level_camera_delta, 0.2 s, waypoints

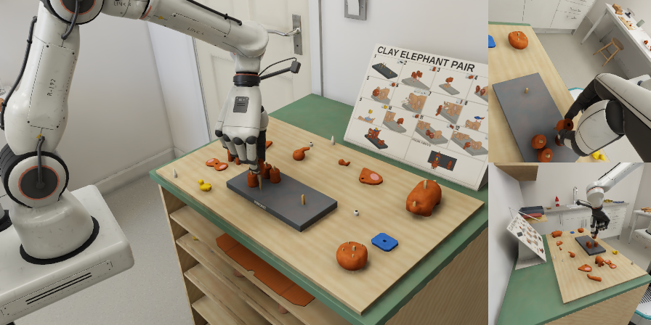R -34 612 1003, 7 98 16, -33 18 -93, 9, tips 22 45 176, 22 85 178, 10 64 90, -14 60 79, -31 59 72. Base. Camera 730, -6 52 85, 99 11 0

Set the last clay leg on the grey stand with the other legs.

R499501500499500500491t503530490i505470488m500500500r500500500l501500500 B500500500
